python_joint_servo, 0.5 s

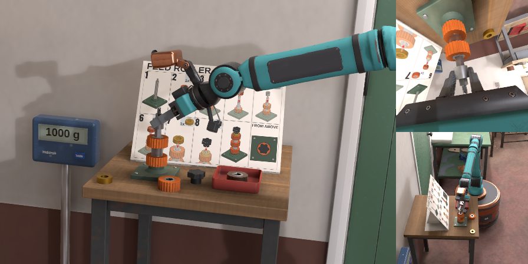R joints -12 9 98 0 18 0, 905 183 146, 80 17 -58, -21 98 0, 29. Base. Camera -6 1515 528, 49 -83 -24, -85 -52 6
arm.servo_j([-0.213, 0.165, 1.708, -0.001, 0.312, -0.002])
arm.gripper.move(0.029)
base.move(0.000, 0.000, 0.000)

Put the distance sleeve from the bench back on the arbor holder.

arm.servo_j([-0.213, 0.175, 1.739, -0.001, 0.273, -0.002])
arm.gripper.move(0.000)
